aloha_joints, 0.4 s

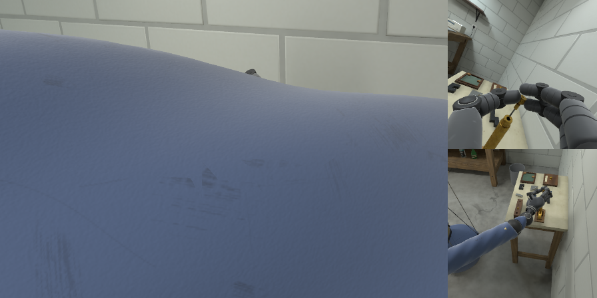R joints 70 53 -90 102 8 21 136, 859 -46 257, 35 94 1, 83 -32 46, 1, tips 0 -14 158, 15 4 158, -15 14 160. Torso joints 680. Camera 188 -532 509, 74 54 -40, 56 -83 -7
[1.216, 0.921, -1.576, 1.788, 0.140, 0.361, 2.366, 0.00, 0.000, -0.014, 0.158, 0.015, 0.004, 0.158, -0.015, 0.014, 0.160, 0.680]

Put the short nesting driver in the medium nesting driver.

[1.214, 0.914, -1.605, 1.777, 0.191, 0.374, 2.313, 0.00, 0.000, -0.010, 0.156, 0.015, 0.005, 0.158, -0.015, 0.006, 0.156, 0.680]
